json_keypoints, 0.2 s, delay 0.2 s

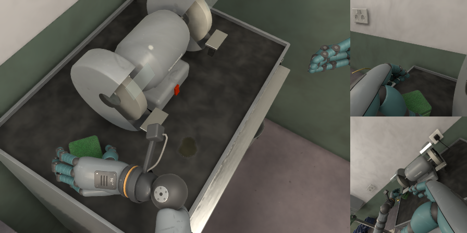R 409 -81 247, -22 97 -13, 97 20 -11, 96, tips 15 -12 123, 21 106 124, 4 106 125, -13 107 122, -28 104 102. L 619 364 67, 75 -7 -65, -32 -91 -27, 85, tips 15 3 124, 21 -96 125, 4 -97 126, -12 -97 122, -27 -94 107. Camera 304 412 700, 38 -34 -86, -57 -82 7
{"right": {"points": [435.4, -197.5, 261.9, 352.9, -93.2, 252.9, 465.7, -69.5, 240.3], "thumb": [14.9, -12.0, 123.1], "index": [21.1, 105.6, 124.2], "middle": [3.9, 106.3, 125.3], "ring": [-12.6, 106.7, 121.6], "little": [-28.2, 104.3, 102.2]}, "left": {"points": [528.8, 372.6, 145.5, 602.6, 316.7, 53.0, 635.8, 411.8, 81.1], "thumb": [15.2, 3.1, 124.2], "index": [21.0, -96.2, 125.2], "middle": [4.1, -96.6, 125.5], "ring": [-12.4, -97.4, 121.5], "little": [-27.3, -93.9, 107.4]}}

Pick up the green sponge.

{"right": {"points": [435.2, -197.6, 261.9, 352.7, -93.3, 252.9, 465.6, -69.6, 240.4]}, "left": {"points": [536.1, 369.6, 111.3, 610.1, 313.7, 18.8, 643.2, 408.9, 47.1], "thumb": [15.4, 3.4, 124.3], "index": [21.0, -96.9, 125.8], "middle": [4.1, -96.1, 125.2], "ring": [-12.5, -97.5, 121.6], "little": [-28.2, -97.2, 105.5]}}
